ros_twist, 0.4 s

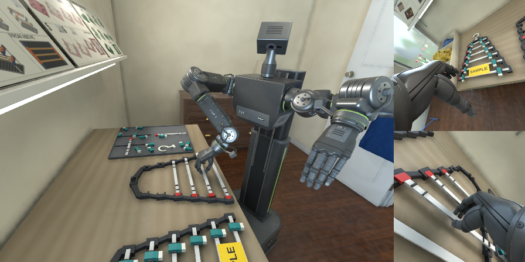R 442 19 33, 1 -6 -100, 88 -47 4, 10, tips 12 28 104, 20 50 105, 6 51 105, -8 34 54, -18 33 49. L 437 400 269, 0 0 -100, -100 0 0, 81, tips 13 10 103, 18 -89 104, 3 -90 105, -11 -90 102, -24 -88 86. Base. Camera 874 490 523, -57 -70 -42, -78 62 4

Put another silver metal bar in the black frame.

right_twist: {linear: {x: 0.001, y: 0.005, z: -0.010}, angular: {x: 0.05, y: -0.03, z: 0.00}}
right_gripper: {position: 0.000}
right_thumb: {thumb_x: 0.000, thumb_y: 0.000, thumb_z: 0.000}
right_index: {index_x: 0.000, index_y: 0.000, index_z: 0.000}
right_middle: {middle_x: 0.000, middle_y: 0.000, middle_z: 0.000}
right_ring: {ring_x: 0.000, ring_y: 0.000, ring_z: 0.000}
right_little: {little_x: 0.000, little_y: 0.000, little_z: 0.000}
left_twist: {linear: {x: 0.000, y: 0.000, z: 0.000}, angular: {x: 0.00, y: 0.00, z: 0.00}}
left_gripper: {position: 0.081}
left_thumb: {thumb_x: 0.000, thumb_y: 0.000, thumb_z: 0.000}
left_index: {index_x: 0.000, index_y: 0.000, index_z: 0.000}
left_middle: {middle_x: 0.000, middle_y: 0.000, middle_z: 0.000}
left_ring: {ring_x: 0.000, ring_y: 0.000, ring_z: 0.000}
left_little: {little_x: 0.000, little_y: 0.000, little_z: 0.000}
cmd_vel: {linear: {x: 0.000, y: 0.000}, angular: {z: 0.000}}
